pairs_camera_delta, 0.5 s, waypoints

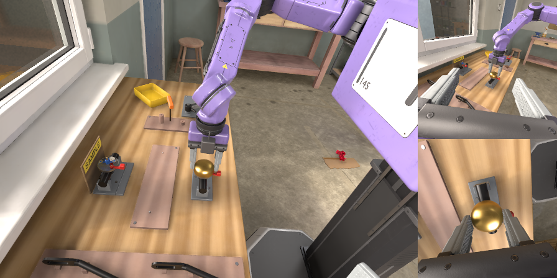R -11 67 628, -11 77 63, 99 11 4, 53. L 114 155 217, -44 -52 73, 89 -16 42, 94. Camera 1272, 11 -77 -63

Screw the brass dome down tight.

R: position x=+0 y=+0 z=+0 grip=+17 | L: position x=-1 y=+0 z=+0
